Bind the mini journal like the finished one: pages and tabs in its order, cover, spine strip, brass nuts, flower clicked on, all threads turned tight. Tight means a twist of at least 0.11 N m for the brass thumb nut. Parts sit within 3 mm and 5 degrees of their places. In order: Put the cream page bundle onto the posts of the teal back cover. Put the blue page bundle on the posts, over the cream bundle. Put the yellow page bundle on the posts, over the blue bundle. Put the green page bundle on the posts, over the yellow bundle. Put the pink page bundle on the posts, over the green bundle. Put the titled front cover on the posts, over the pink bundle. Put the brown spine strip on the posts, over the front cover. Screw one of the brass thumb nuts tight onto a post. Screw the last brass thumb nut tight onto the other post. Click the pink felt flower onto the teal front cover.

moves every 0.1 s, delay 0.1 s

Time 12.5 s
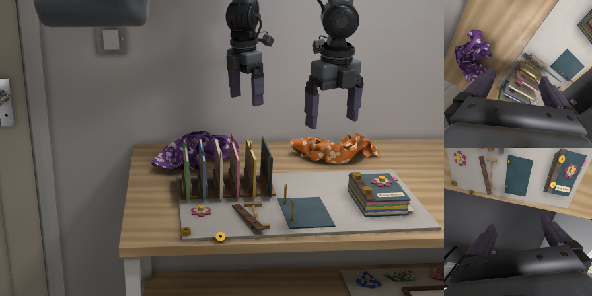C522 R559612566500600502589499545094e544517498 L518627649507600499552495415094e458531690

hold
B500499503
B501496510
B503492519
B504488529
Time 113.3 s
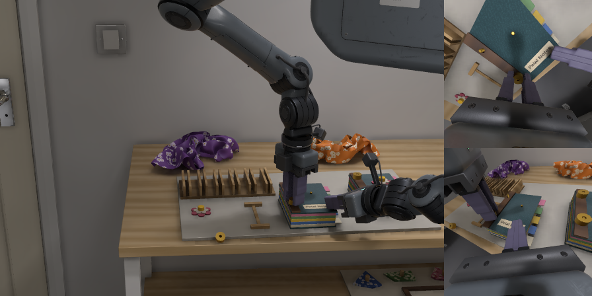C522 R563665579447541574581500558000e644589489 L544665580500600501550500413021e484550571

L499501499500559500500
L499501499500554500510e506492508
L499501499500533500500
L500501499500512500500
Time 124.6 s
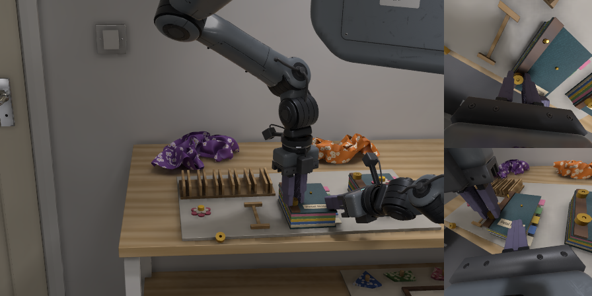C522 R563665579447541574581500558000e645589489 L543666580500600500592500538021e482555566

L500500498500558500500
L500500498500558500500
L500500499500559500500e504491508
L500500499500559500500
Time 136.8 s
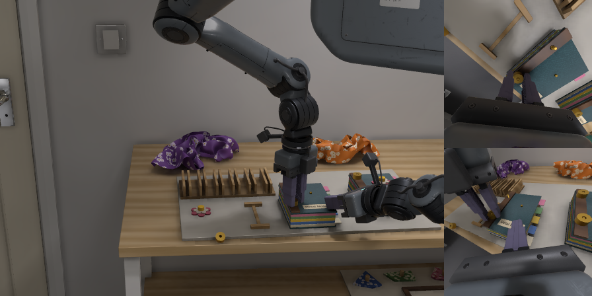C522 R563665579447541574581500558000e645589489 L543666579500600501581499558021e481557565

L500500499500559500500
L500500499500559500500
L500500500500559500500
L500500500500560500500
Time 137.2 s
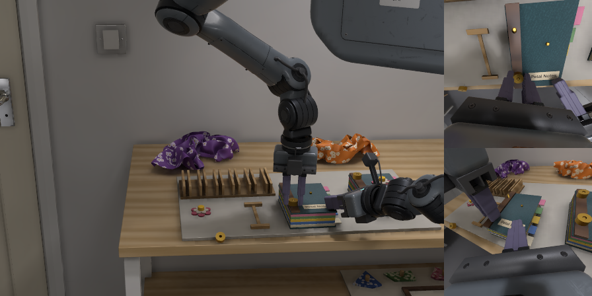C522 R563665579447541574581500558000e645589489 L543666579501600500597500474022e483553568

L501500500500559500500
L501500499500558500500
L500500499500560500500
L500500499500560500500e506492508
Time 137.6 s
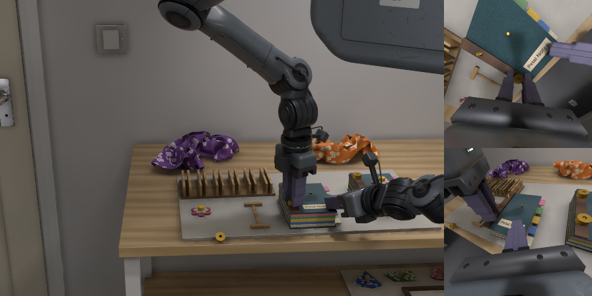C522 R563665579447541574581500558000e645589489 L543666579500600500541500409021e484551571

L501500499499559500500
L501500499499555500510
L500500498500534500500
L500500499500512500500
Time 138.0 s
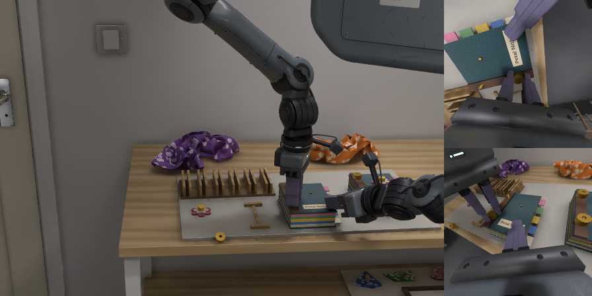C522 R563665579447541574581500558000e644589489 L543666579500600500461500408021e487548574

hold
hold
hold
hold
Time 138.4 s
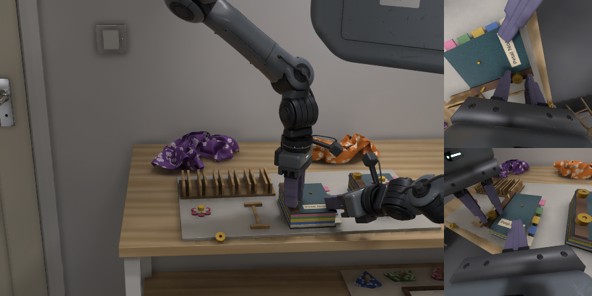C522 R563665579447541574581501558000e644589489 L543666579500600500457500410032e487547574

hold
L500490499
L500481499
L499480500
L500485500
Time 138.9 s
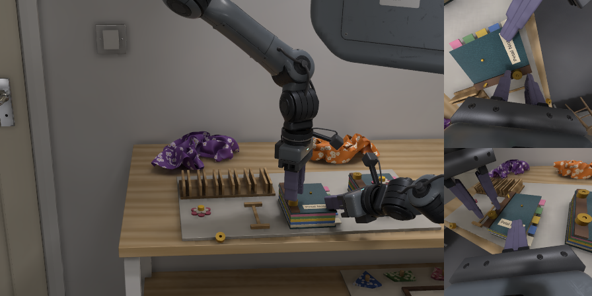C522 R563665579447541574581501558000e644589489 L543661579500600500457500410032e485545574

L500492499
hold
hold
hold
L488503493504487500506
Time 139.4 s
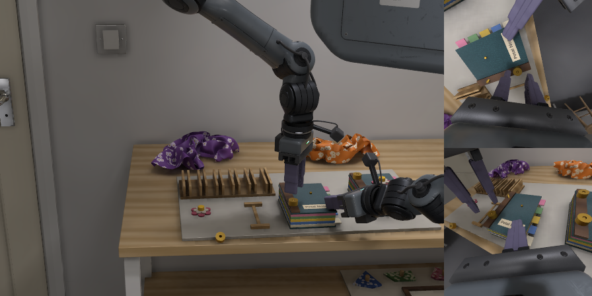C522 R563665579447541574581501558000e644589489 L543657579500600500457500410032e484543574

L475506487508472500500
L468508483511462499500
L470507485513456496500
L472507487514454494500
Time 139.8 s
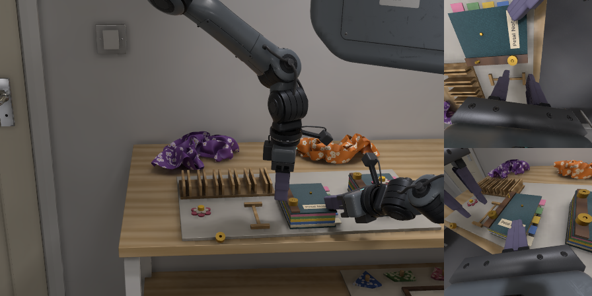C522 R563665579447541574581501558000e644589489 L534660575499599510492510401038e476543569

L473506488515454492500
L474506488515455490500
L474506487515456488500e487500485
L476506488515459485500
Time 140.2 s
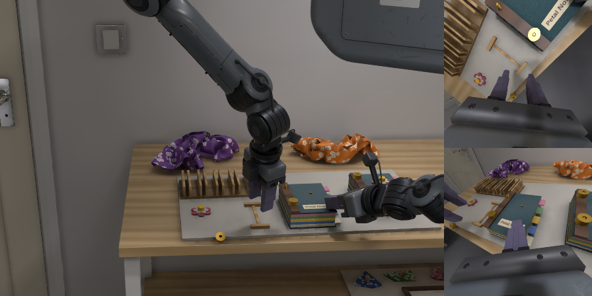C522 R563665579447541574581501558000e644589489 L522662570497595530559526424038e466542560

L476506489515461484500
L474507488515463483500
L474508487515465482500
L475509488512472485500
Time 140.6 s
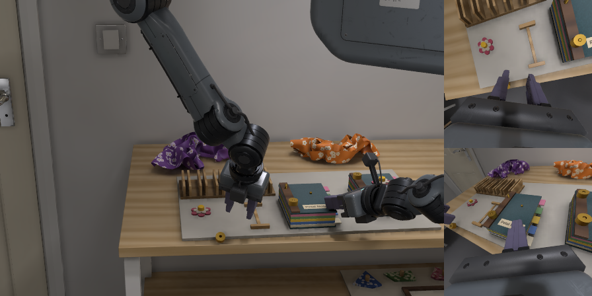C522 R563665579447541574581501558000e645589489 L511665565495588547596517478038e463545554

L479509489509481489500
L488506493506490493500
hold
hold
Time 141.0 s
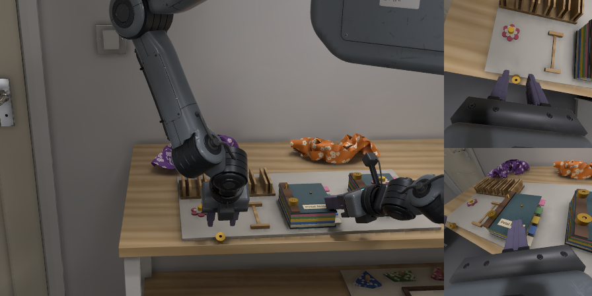C522 R563665579447541574581501558000e645589489 L502668560494582557599500511038e464553549

L501500501500500500500
L500500500
L500503500
L500511500499500500500
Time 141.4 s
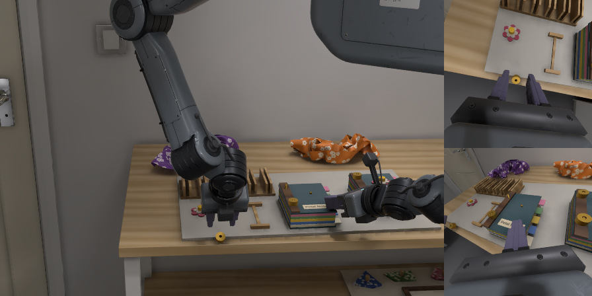C522 R563665579447541574581500558000e645589489 L502668561494582557599500511038e464553549

L500518500
L500519499
L500517499
L500512500
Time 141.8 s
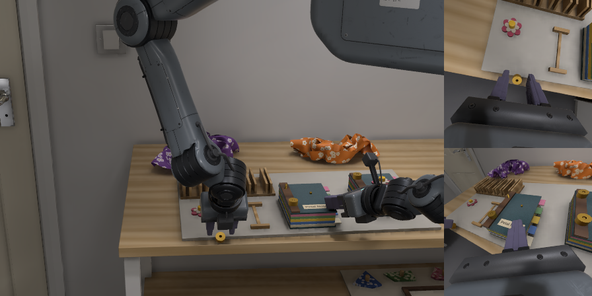C522 R563665579447541574581500558000e645589489 L501675561494582557599500511038e466557549

L500507500
L500504499
hold
L500500499
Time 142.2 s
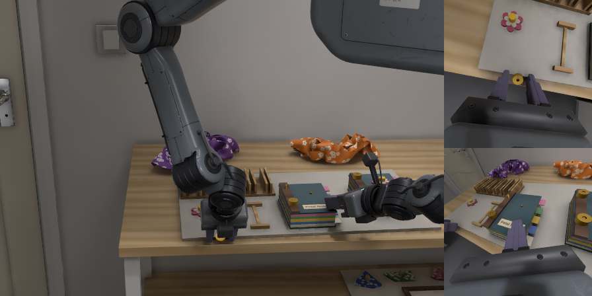C522 R563665579447541574581500558000e645589489 L501678561494582557599500511038e467559548

L500499499500500500462
L500500499
hold
hold
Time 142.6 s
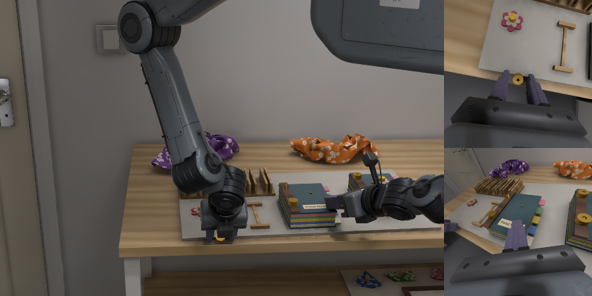C522 R563665579447541574581500558000e645589489 L501678561494582557599500511038e467559548

hold
hold
hold
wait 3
L500485500
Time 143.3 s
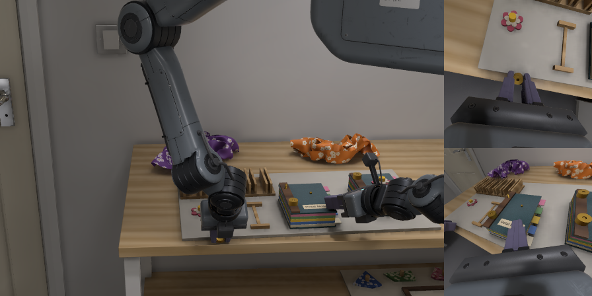C522 R563665579447541574581500558000e645589489 L501678561494582557599500511020e467559548

L501469501e490479506
L505458506
L511456513500498498500
L517468519498485490500
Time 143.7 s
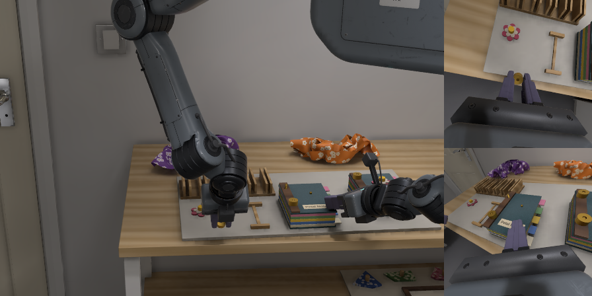C522 R563665579447541574581500558000e645589489 L502667562494582557599500511020e463551550

L522483523496472481500e489475500
L522493521495466478500e490484494
L516497517495465479500e494490496
L514498515495465480500e498493501
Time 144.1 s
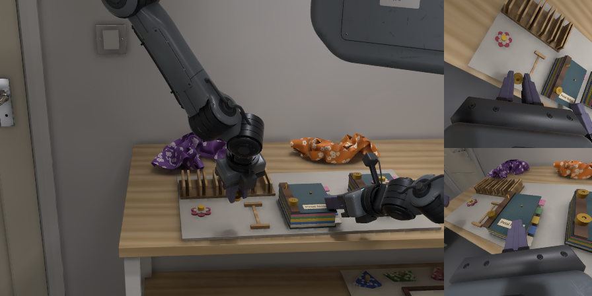C522 R563665579447541574581500558000e645589489 L511657571494586550587479545020e458541550

L515499515495464481500
L514500513494463482500
L514501512494461482500
L513501512493459482500
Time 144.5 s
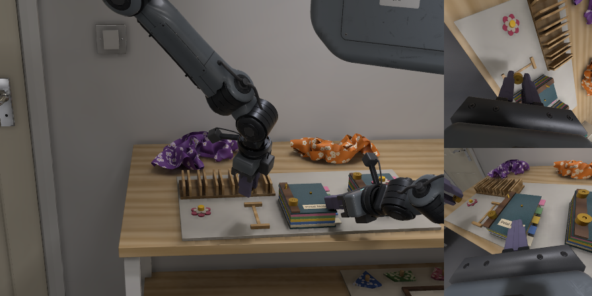C522 R563665579447541574581500558000e645589489 L518657577496591540542465584020e459540551

L513501512493457484500
L514501513493456485500
L514501513493455486500
L514501513493454488500
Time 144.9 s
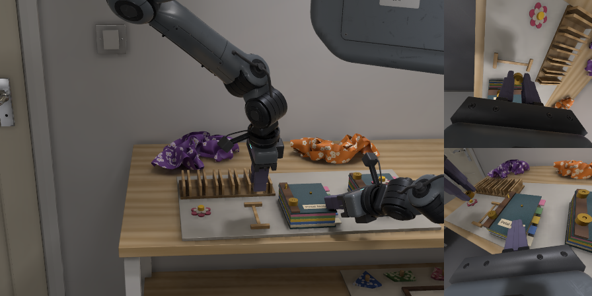C522 R563665579447541574581500558000e645589489 L524657583497596528475472593020e462545553

L515502514492454489500e516517509
L516503514492454491500
L516503515493454493500
L517504515493455494500
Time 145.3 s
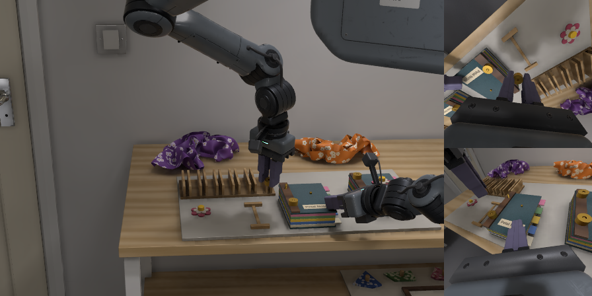C522 R563665579447541574581500558000e645589489 L530658590498599515418490556020e469552557

L516506517493458495500
L516506517493463497500
L515506515495472498500
R502506498 L512505511497481499500
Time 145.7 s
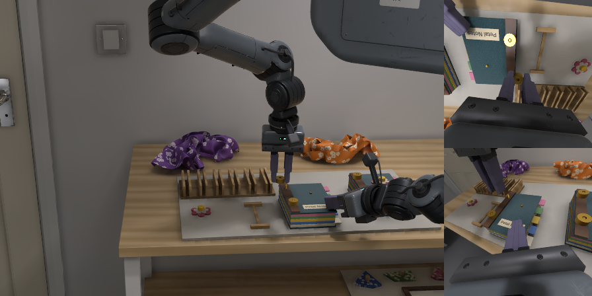C522 R563665579447541574581500558000e645589489 L538660597500600503400500497020e480562559

L506503505499491500500
hold
R501505498 L499501500500500500500
hold
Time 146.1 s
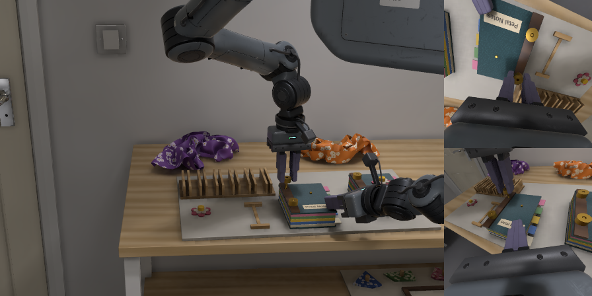C522 R563665579447541574581500558000e645589489 L541661600500600501402500479020e485565561

L500500499
L500500499
L500503500
L500505500
